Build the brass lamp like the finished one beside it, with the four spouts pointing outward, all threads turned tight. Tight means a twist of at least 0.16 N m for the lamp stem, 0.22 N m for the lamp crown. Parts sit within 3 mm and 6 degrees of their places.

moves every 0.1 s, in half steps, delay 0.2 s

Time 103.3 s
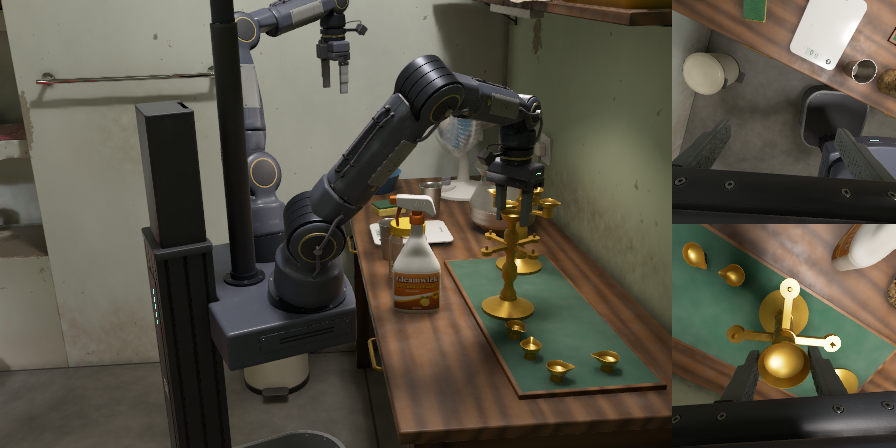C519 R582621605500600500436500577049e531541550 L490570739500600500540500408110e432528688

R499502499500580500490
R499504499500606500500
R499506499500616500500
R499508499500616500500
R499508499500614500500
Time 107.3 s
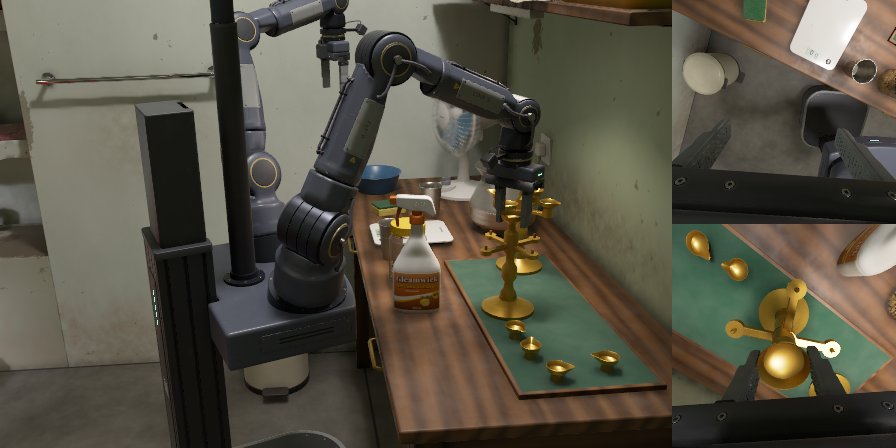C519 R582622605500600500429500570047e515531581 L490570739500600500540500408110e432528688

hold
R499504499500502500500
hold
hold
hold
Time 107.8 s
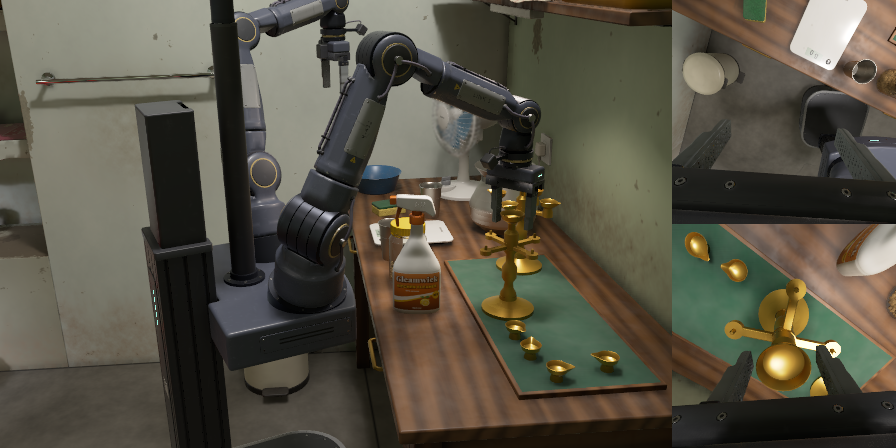C519 R582623606500600500430500571066e515531581 L490570739500600500540500408110e432528688

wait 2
R496470496500500500496
R489444486500498500500
R463450457500490500500
R444472429500480500500
R442502411500476500500
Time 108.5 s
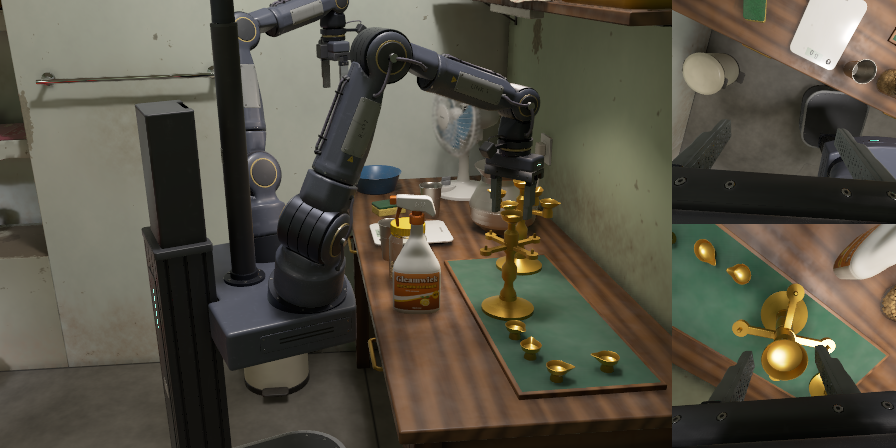C519 R578614602500600500427500569062e510528575 L490570739500600500540500408110e432528688

R458532407500476500500
R486558412500476500500
R510576422500478500500
R524584428499478501500
R528584429499476501500
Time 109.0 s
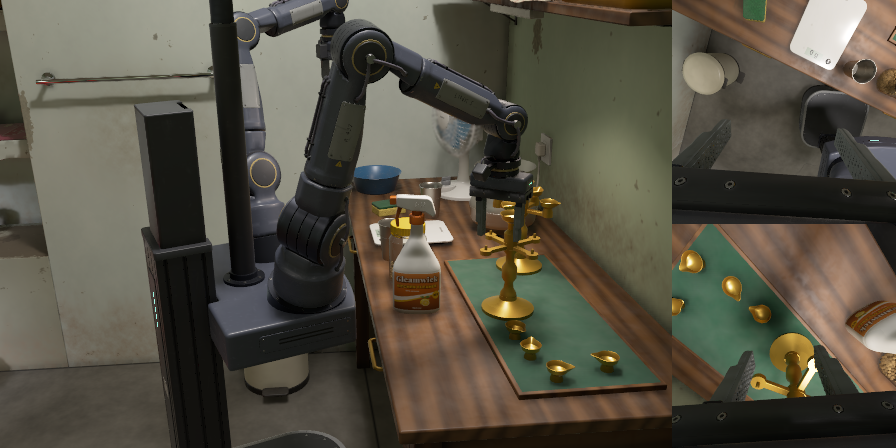C519 R571625578500600500414500551062e506526561 L490570739500600500540500408110e432528688

R528586429500476500500
R527584431501476499500
R526580435501476499500
R523576443499480499500
R514564463499486499500
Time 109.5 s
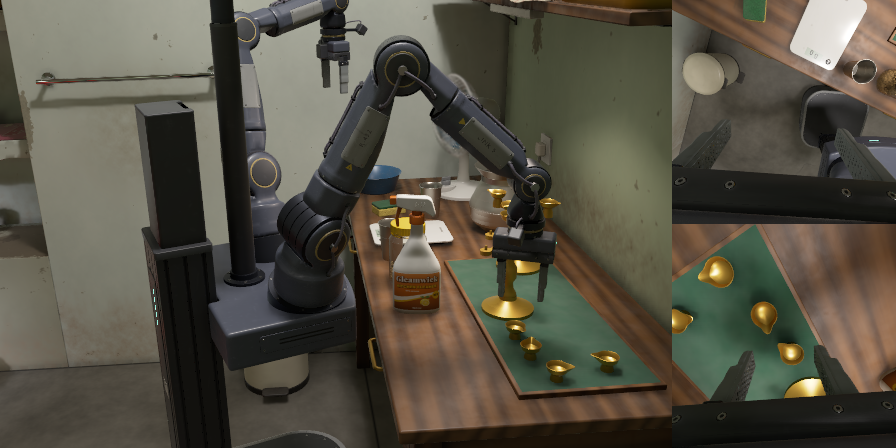C519 R579649559499600500405499530062e524535563 L490570739500600500540500408110e432528688

R507552482
R501528493
R500506497
hold
hold
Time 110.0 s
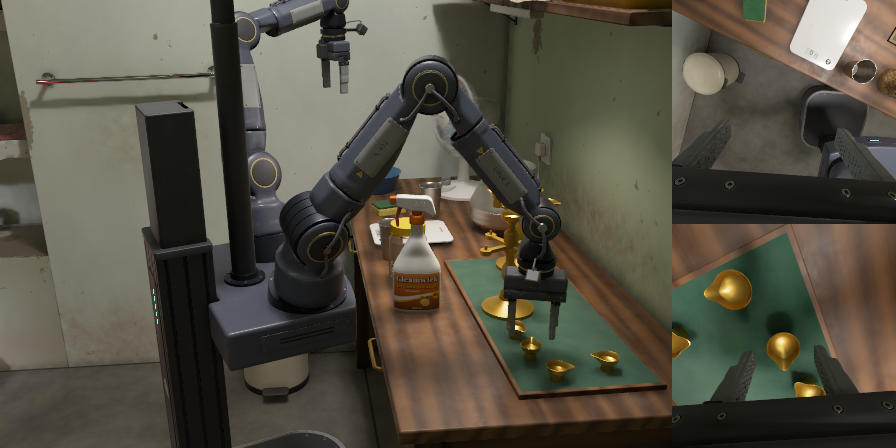C519 R581660554500600500403500524062e532541562 L490570739500600500540500408110e432528688

R499522499
R499544499500498500500
R499544499
R500532500
R499516501
R499504499
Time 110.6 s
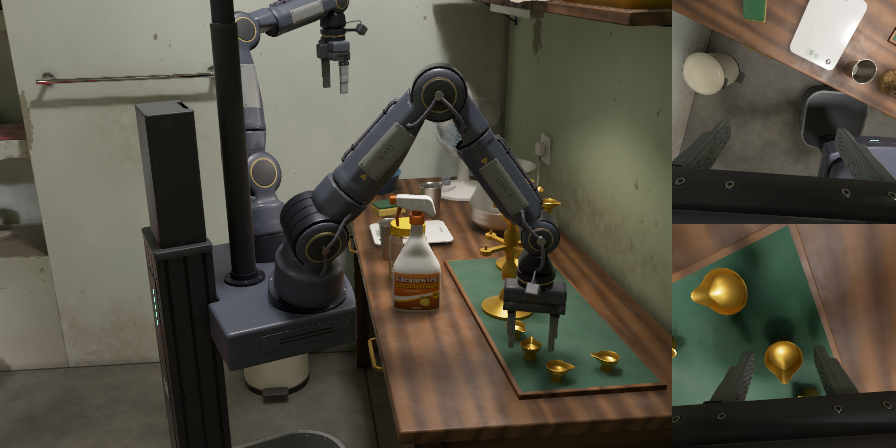C519 R581668554500600500403500523062e538546562 L490570739500600500540500408110e432528688

hold
hold
R499498501500500500460
R499498501500500500460
R499498499500500500460
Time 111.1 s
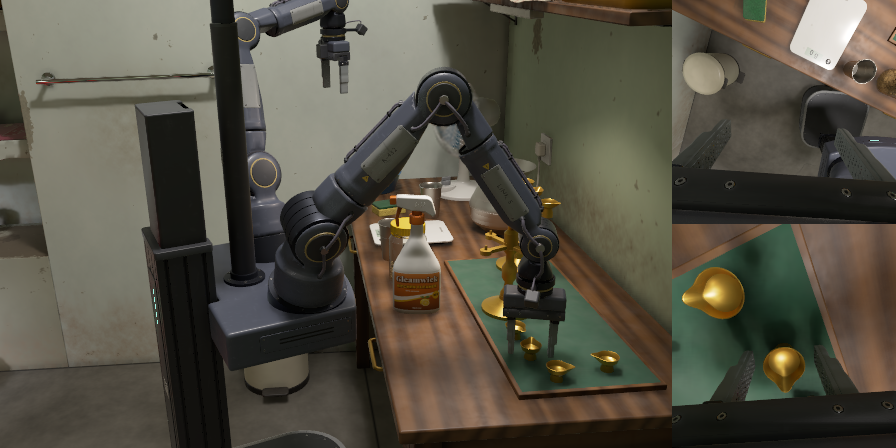C519 R581669554500600500403500523062e538546562 L490570739500600500540500408110e432528688

hold
R499500499501500499460
R499500499501500499460
R499500499500500500490
R499500499500500500490
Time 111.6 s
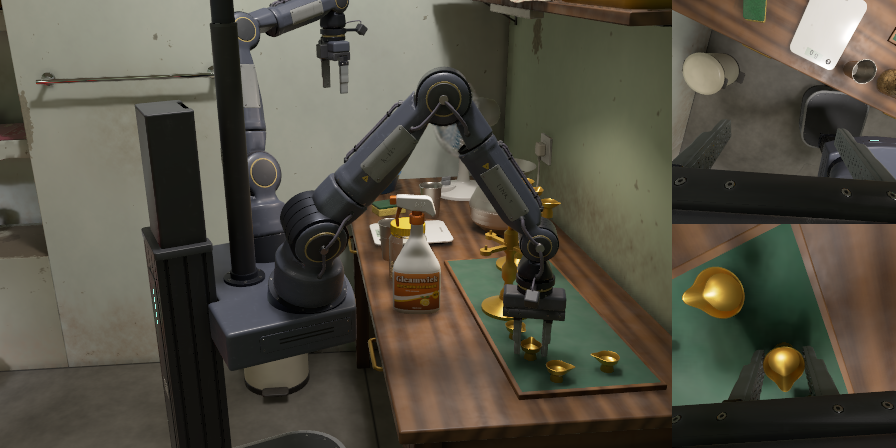C519 R581669554500600500403500523039e538546562 L490570739500600500540500408110e432528688

R497500500500500500490
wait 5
R500468500
R499436504500490500500
R494418517500456500500
R487414530500420500500
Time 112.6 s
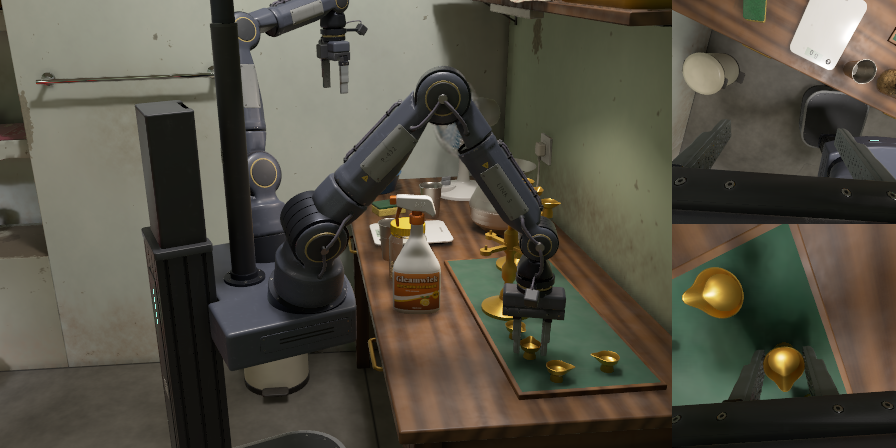C519 R582665554500600500403500522039e534542562 L490570739500600500540500408110e432528688

R483418542500406500500
R482420555500402500500
R480426557500404500500
R480424557500402500500
R480424559500402500500
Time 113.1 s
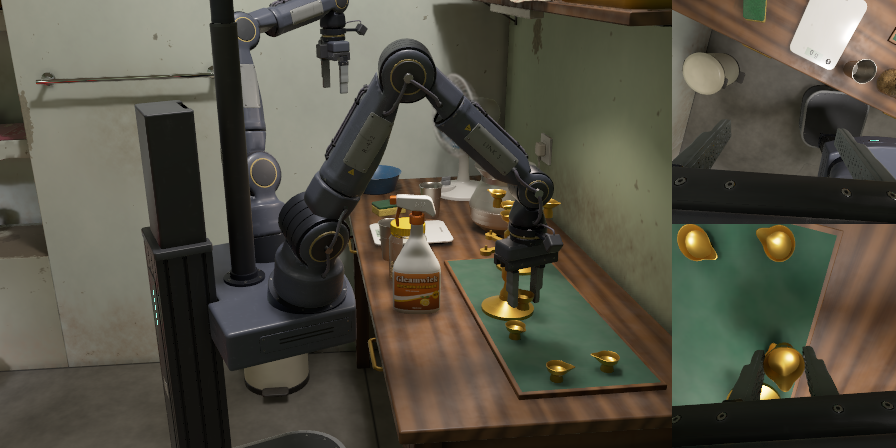C519 R578643565500600500415500447039e518532556 L490570739500600500540500408110e432528688

R479428561500404503500
R476436566500402503500
R476448572500404500500
R474468579500404500500
R472492579500408500500
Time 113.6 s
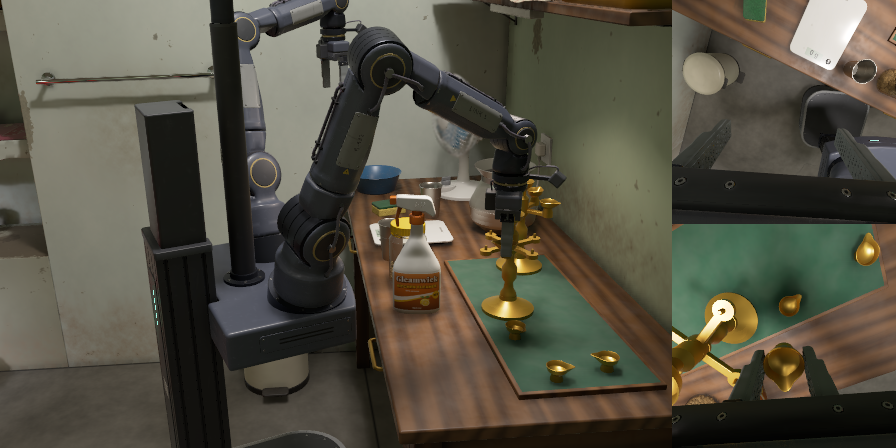C519 R572624583500600500492500400039e509529553 L490570739500600500540500408110e432528688

R479518555501438501500
R487532530501468501500
R494526511501486499500
R499508501
hold
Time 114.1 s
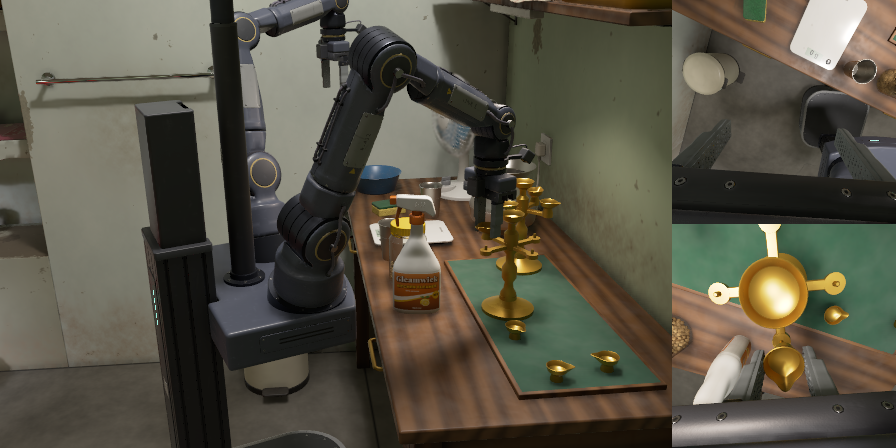C519 R567626598500600499550500413039e513529556 L490570739500600500540500408110e432528688

hold
hold
hold
R497502497
R497506497
R497510497
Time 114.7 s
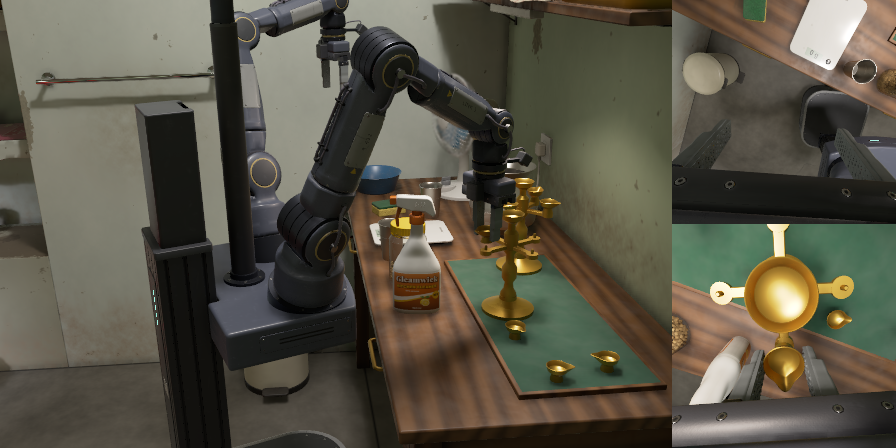C519 R567626598500600500550500413039e513529556 L490570739500600500540500408110e432528688

R499512499
R499516499
R499516499
R499510499
hold
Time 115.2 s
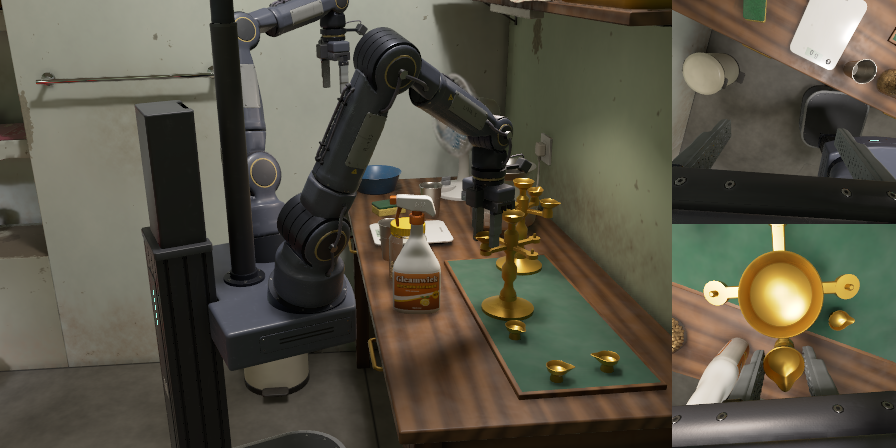C519 R567630598500600500550500413039e514530557 L490570739500600500540500408110e432528688

hold
R499500499501502501518
hold
R499500499500500500500
hold
hold
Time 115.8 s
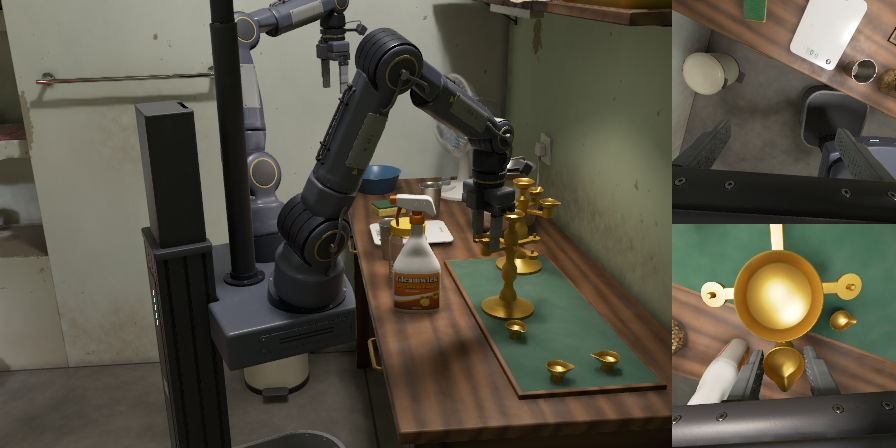C519 R567631598500600500549500413055e514530557 L490570739500600500540500408110e432528688

hold
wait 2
R494468494500498500506
R489440483500490500500
R472454449500464500500
R465490416500438500500
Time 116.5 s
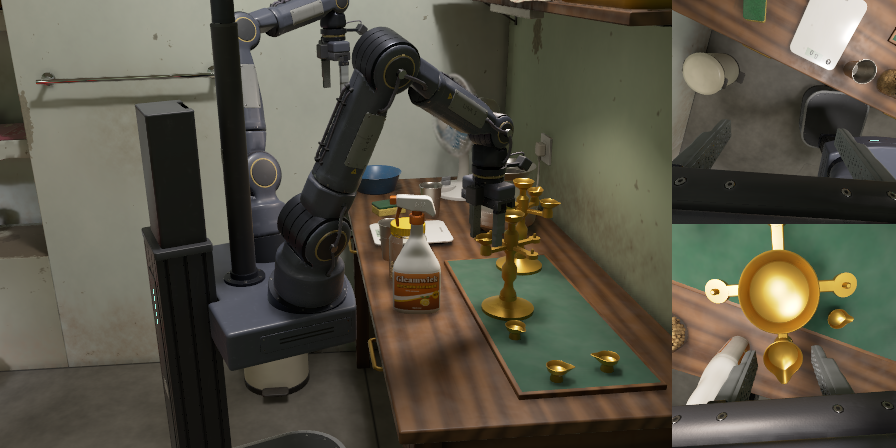C519 R566624596500600500552500415057e511529554 L490570739500600500540500408110e432528688

R493534417500426500500
R534572435500424500500
R559592452499422501500
R567594465500422500500
R557596475499426499500
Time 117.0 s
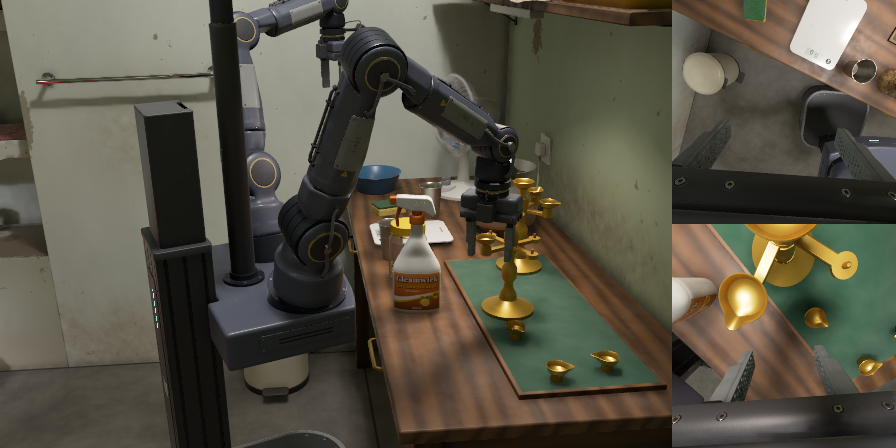C519 R569635578499600500594501465063e513531550 L490570739500600500540500408110e432528688

R542596480500432497500
R524582490501452499500
R506562497500474500500
R499532501
R499508501500498497500
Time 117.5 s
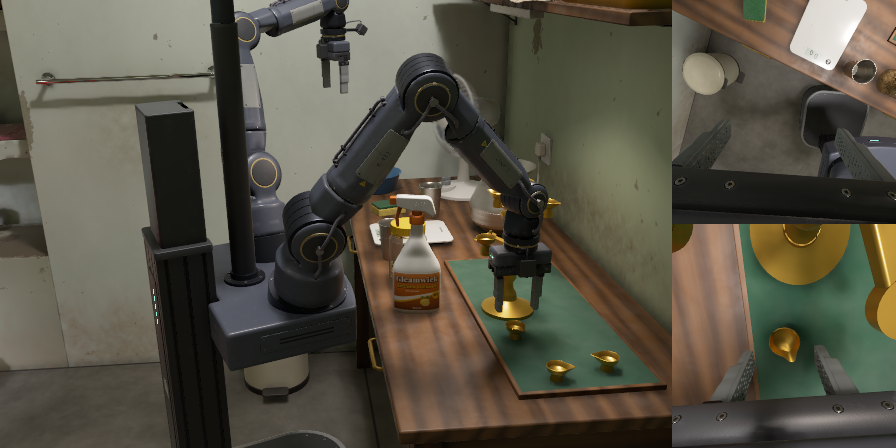C519 R579659574499600500599501516063e532542552 L490570739500600500540500408110e432528688

hold
R499498499500500500500
hold
R497504500
R497522500
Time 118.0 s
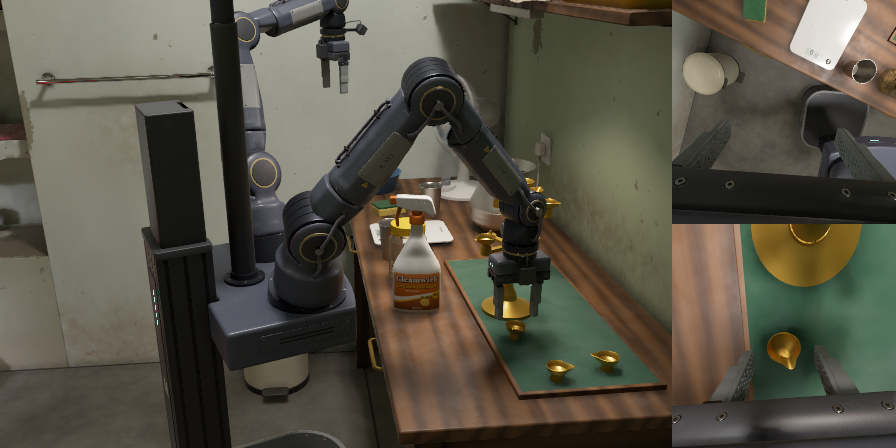C519 R579660574500600500599500517063e532542552 L490570739500600500540500408110e432528688

R499540499
R500542497
R499534499
R499518499
hold
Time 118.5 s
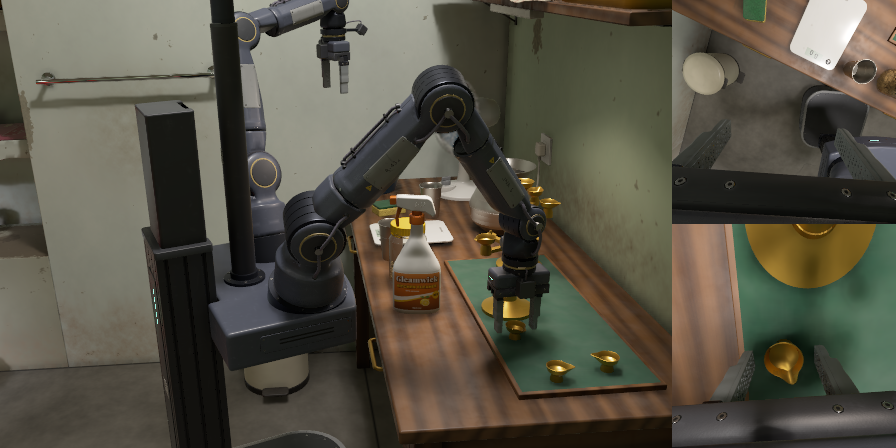C519 R579669574500600500599500517063e538546554 L490570739500600500540500408110e432528688

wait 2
R497498500500500500460
R497498500500500500460
R500500500500500500460
R500500500500500500460
R499498499500500500460
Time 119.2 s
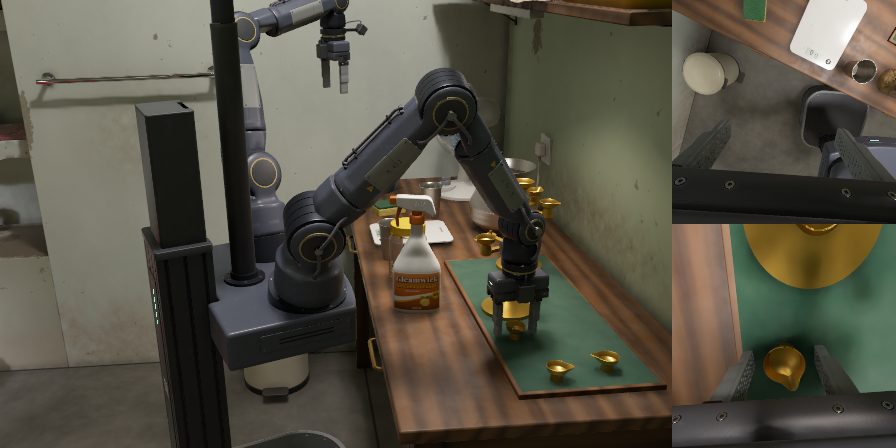C519 R579669574500600500599500517052e538547554 L490570739500600500540500408110e432528688

R499498499500500500490
R499498499500500500490
R497500500501500499490
hold
R499498499500500500500
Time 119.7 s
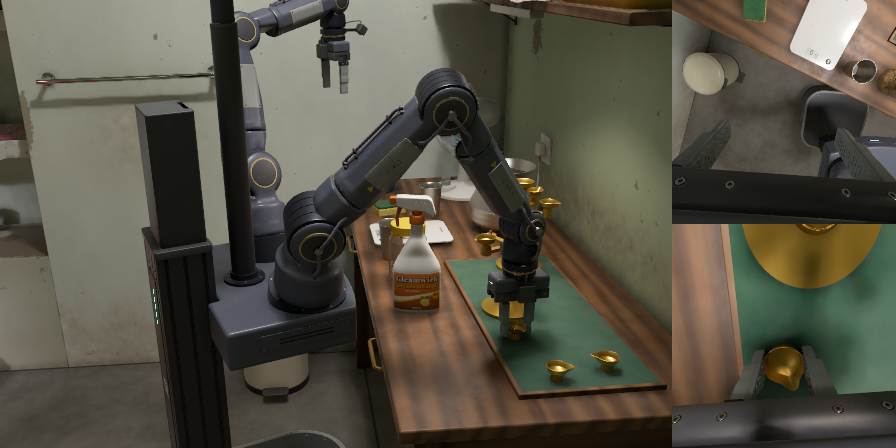C519 R579669574500600500599500517037e538547554 L490570739500600500540500408110e432528688

hold
hold
hold
R500468500
R500434500
R497406500
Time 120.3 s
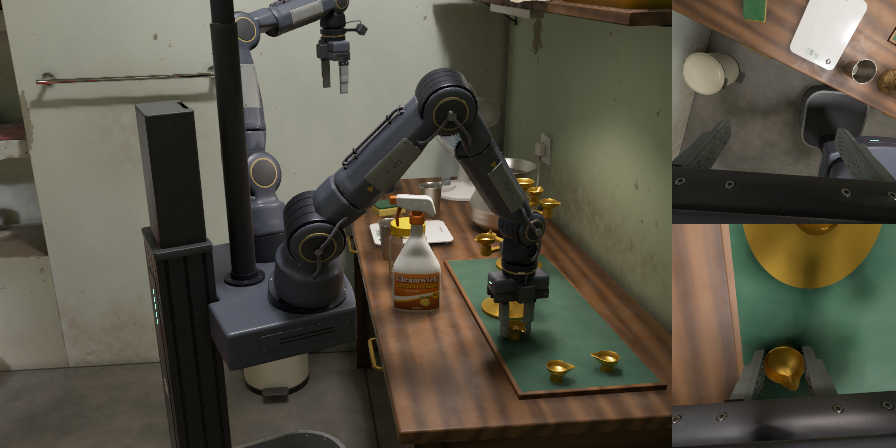C519 R579669574500600500599500517037e536545553 L490570739500600500540500408110e432528688

R497392500500498500500
R503384506
R507384513500498500500
R518392530
R530406547500498500500
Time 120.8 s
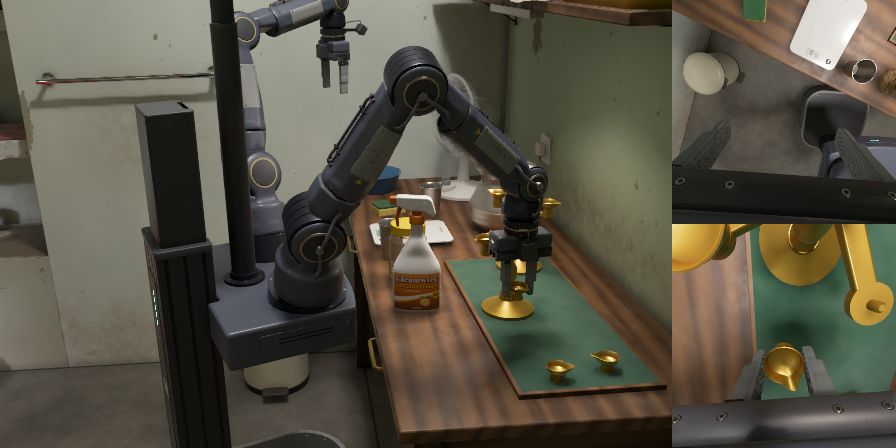C519 R579641575500600500598500518037e520535549 L490570739500600500540500408110e432528688

R539428562
R541456567500498500500
R528496548
R514528523
R504526507
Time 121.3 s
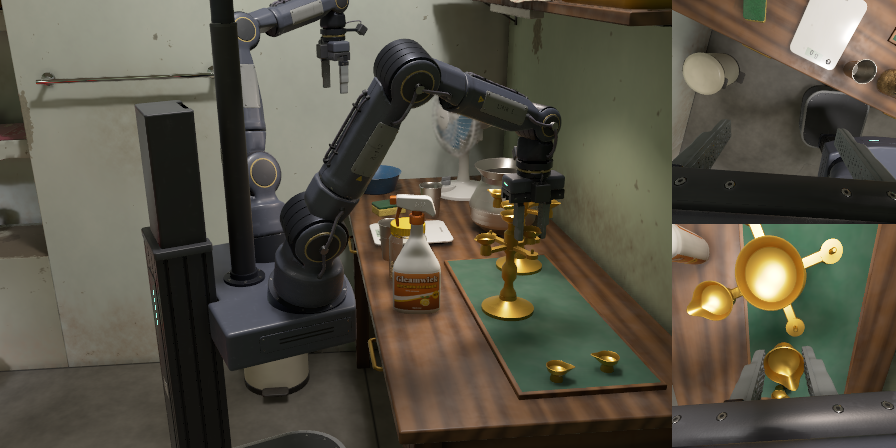C519 R588622589500600500598500519037e524536555 L490570739500600500540500408110e432528688

R499508499500500500500
hold
hold
R500502500500502500500
R500508500500504500500
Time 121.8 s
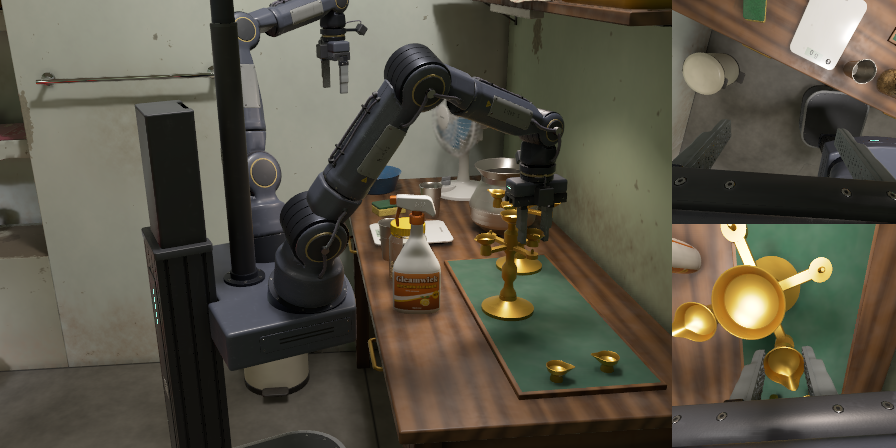C519 R589626591500600500598500519037e526537556 L490570739500600500540500408110e432528688

R499510499
R497512497
R497514497
R499516499
R499510499
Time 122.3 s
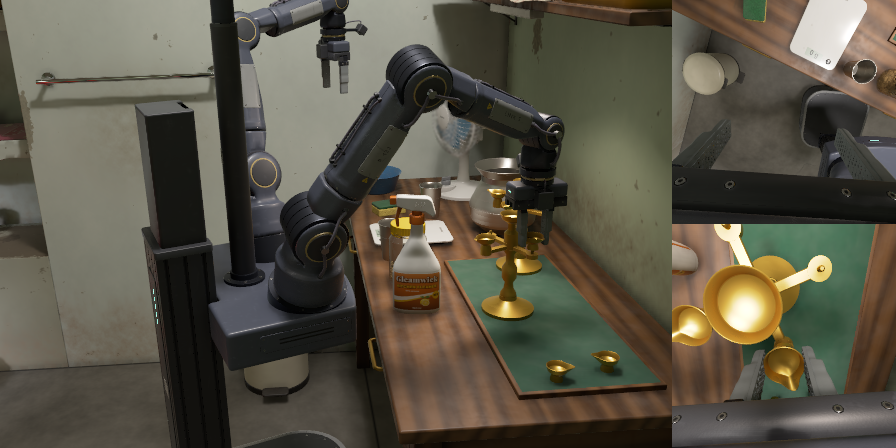C519 R589629591500600500598500518037e527538556 L490570739500600500540500408110e432528688

R499502499
hold
hold
R499500499500502500519
hold
hold
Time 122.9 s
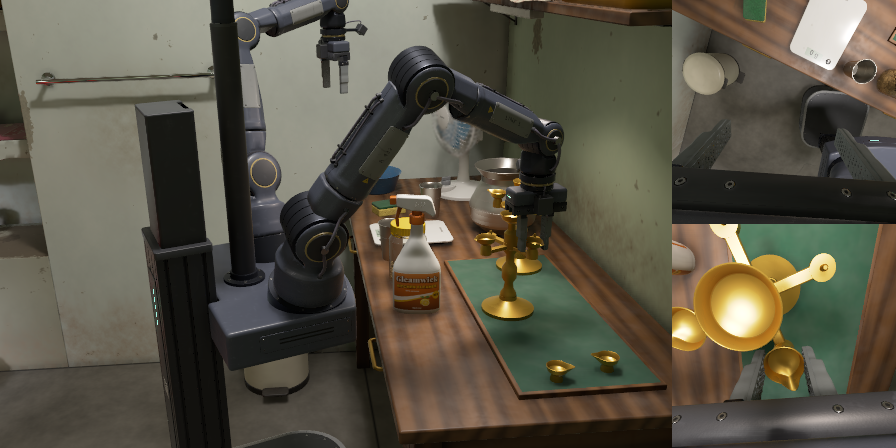C519 R590631591500600500599500517037e528538556 L490570739500600500540500408110e432528688

hold
hold
hold
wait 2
R500470497500500500506
R504444487500506500500
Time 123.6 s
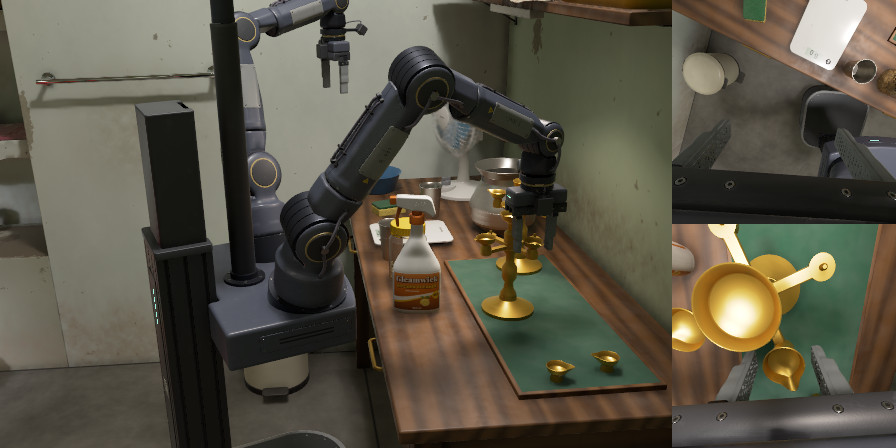C519 R590631591500600500599500517056e528538556 L490570739500600500540500408110e432528688

R520448458501536499500
R536470425500570500500
R544498408500586500500
R547520403500590500500
R544534405500590500500
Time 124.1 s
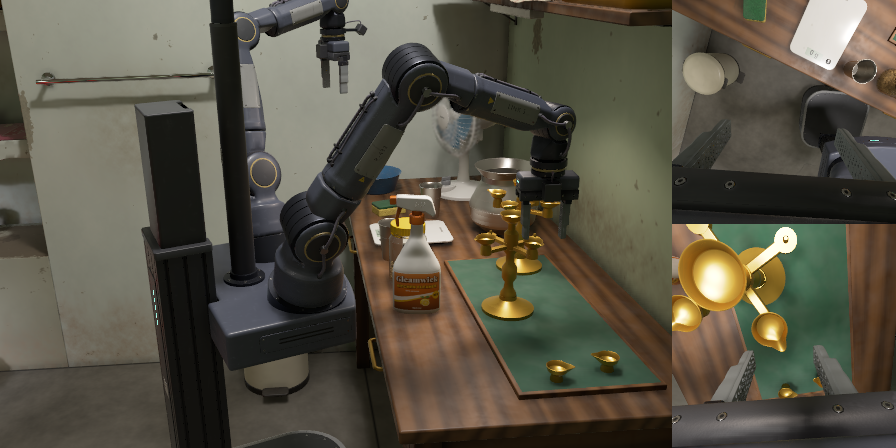C519 R595621579500600500598500481062e526537554 L490570739500600500540500408110e432528688

R543544410500590500500
R543550410499592499500
R541554414499590499500
R537564421500592500500
R528572435500588500500
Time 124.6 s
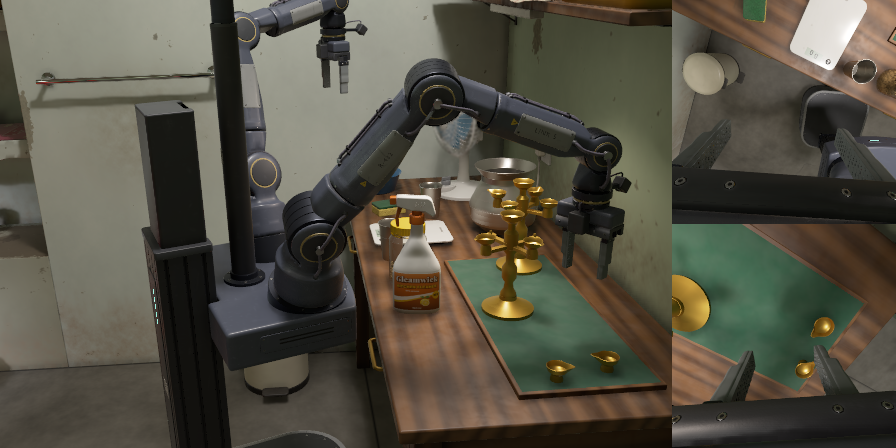C519 R608633554500600500548500413062e537546552 L490570739500600500540500408110e432528688

R518584456499584499500
R507584482499574499500
R501572496499550499500
R499552499500524497500
R497528500501510499500
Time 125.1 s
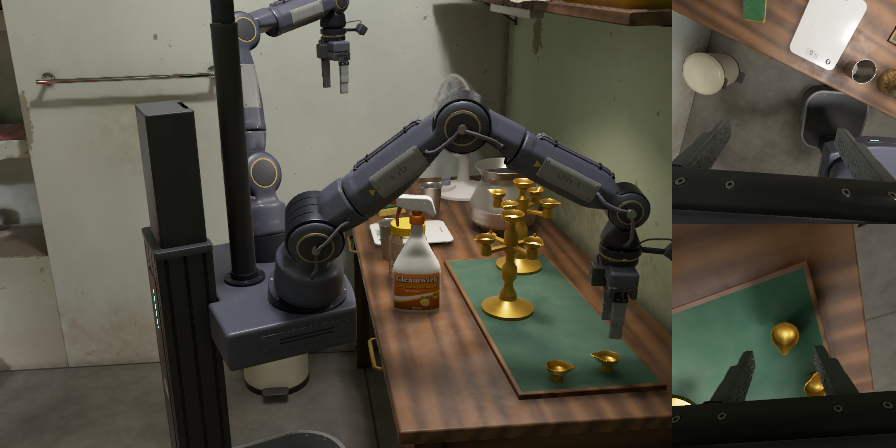C519 R614655542499600500474500403062e547558553 L490570739500600500540500408110e432528688

R497508500500502500500
hold
R499496501
hold
hold
